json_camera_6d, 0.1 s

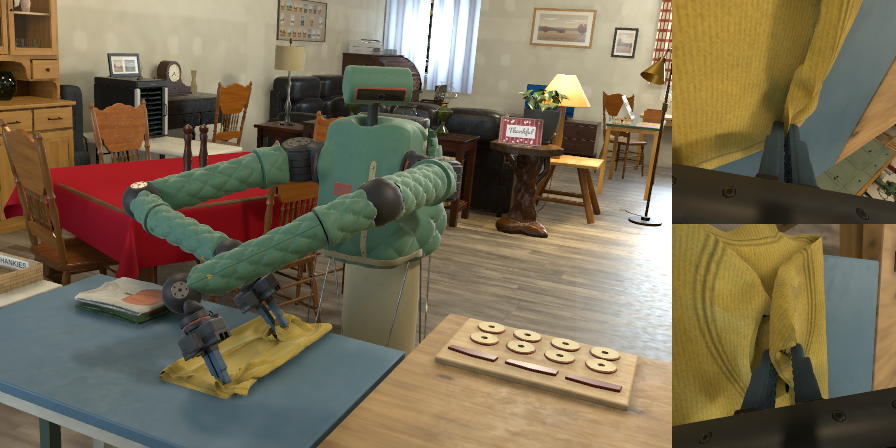R -143 253 1810, 57 82 3, 77 -52 -37, 16. L -241 332 1533, 46 87 -20, 72 -49 -48, 3. Base. Camera 746, 6 -97 -25
{"right": {"position": [-0.143, 0.253, 1.810], "rotation": [0.286, -0.229, 0.930, 0.771, -0.522, -0.365], "gripper": 0.016}, "left": {"position": [-0.241, 0.332, 1.533], "rotation": [0.514, -0.080, 0.854, 0.723, -0.495, -0.482], "gripper": 0.003}, "base": [0.000, 0.000, 0.000]}

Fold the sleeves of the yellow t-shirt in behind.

{"right": {"position": [-0.143, 0.250, 1.810], "rotation": [0.284, -0.228, 0.931, 0.771, -0.524, -0.363], "gripper": 0.022}, "left": {"position": [-0.242, 0.328, 1.532], "rotation": [0.514, -0.079, 0.854, 0.723, -0.496, -0.481], "gripper": 0.014}, "base": [0.000, 0.000, 0.000]}
